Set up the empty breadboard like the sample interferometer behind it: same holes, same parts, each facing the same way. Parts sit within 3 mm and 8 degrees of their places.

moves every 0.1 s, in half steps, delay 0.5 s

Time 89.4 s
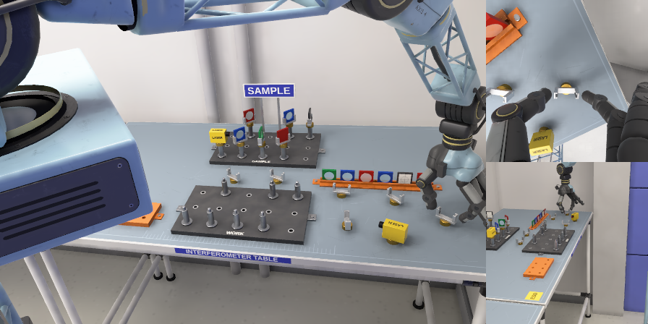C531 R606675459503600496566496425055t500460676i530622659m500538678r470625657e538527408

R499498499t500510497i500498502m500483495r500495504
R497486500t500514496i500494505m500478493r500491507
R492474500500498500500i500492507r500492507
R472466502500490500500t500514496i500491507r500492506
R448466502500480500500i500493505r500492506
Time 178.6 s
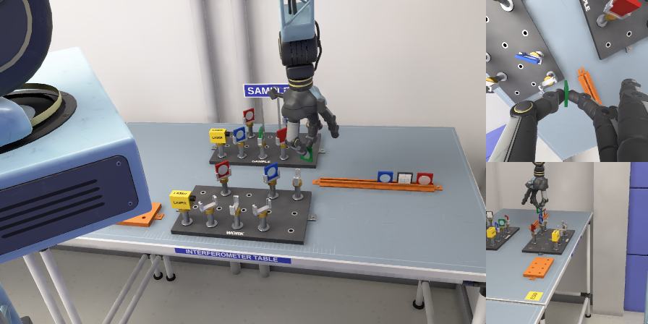C531 R523647500505600506571492570000t500486675i530606672m500509678r470595676e509481435

R429490453497540500500
R431490451497540500500
R431490454499540499500
R429490453499540499500
R429492453500540500500
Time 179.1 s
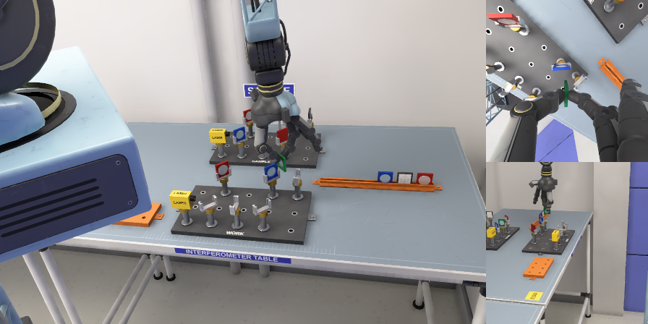C531 R506644488507600504591492540000t500486675i530606672m500509678r470594676e490468443

R432498453500540500500
R438510455497538500500
R451524467497532500500
R468536479500524500500
R487534491500512500500
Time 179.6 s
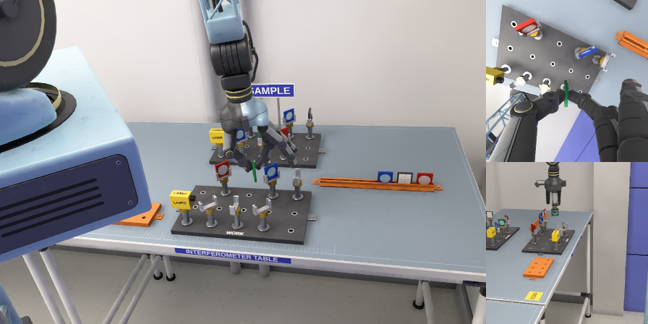C531 R488641476508600501599492506000t500486675i530606672m500509678r470594676e470461448

R496522496
R500510500
R500504500500500500500
hold
hold
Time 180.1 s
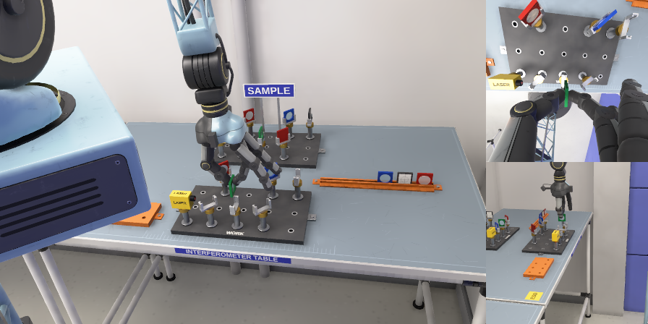C531 R476646467508600498597492478000t500486675i530606672m500509678r470594676e458462453

R500504500501500501500
R501510501503500503500
R501514501
R501514501
R499512499
R500510497
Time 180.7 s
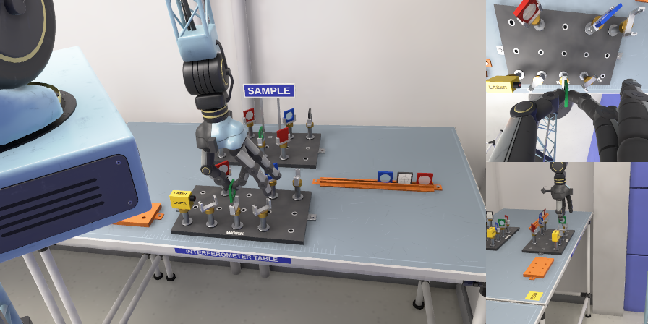C531 R476649467508600498597491477000t500486675i530606672m500509678r470594676e458466454

R501508499
R503508500
R500504500
hold
hold
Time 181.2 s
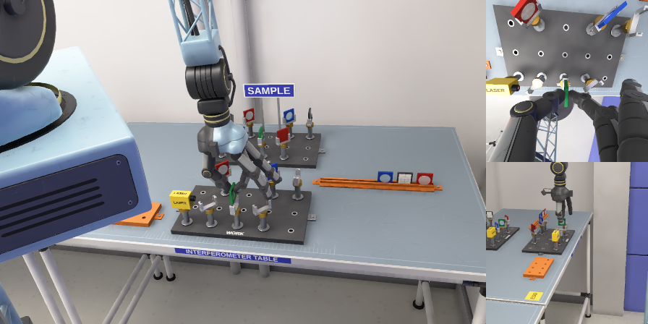C531 R476652467507600499597493477000t500486675i530606672m500509678r470594676e460469455

hold
R500508500t500509496m500485493
R500518500t500503499i500501500m500495498
R500520500t500499500m500501500
R501516499
